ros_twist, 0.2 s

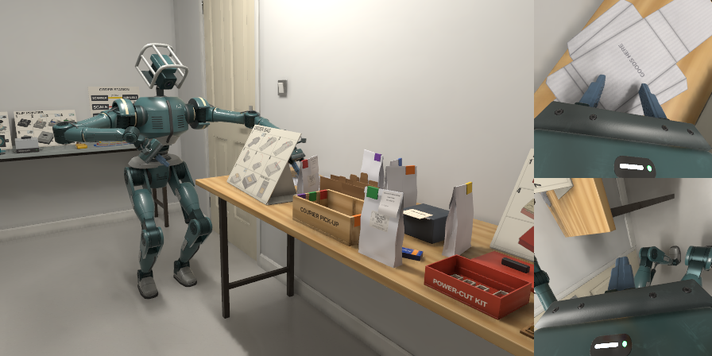R 365 -119 84, 7 70 -71, -8 -70 -71, 0. L 712 439 31, 59 17 -79, 28 -96 0, 60. Base. Camera 2134 -793 435, -79 56 -22, 58 81 0

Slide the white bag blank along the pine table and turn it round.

right_twist: {linear: {x: 0.000, y: 0.000, z: 0.000}, angular: {x: 0.00, y: 0.00, z: 0.00}}
right_gripper: {position: 0.000}
left_twist: {linear: {x: 0.004, y: -0.006, z: -0.057}, angular: {x: 0.00, y: 0.00, z: 0.00}}
left_gripper: {position: 0.060}
cmd_vel: {linear: {x: 0.000, y: 0.000}, angular: {z: 0.00}}
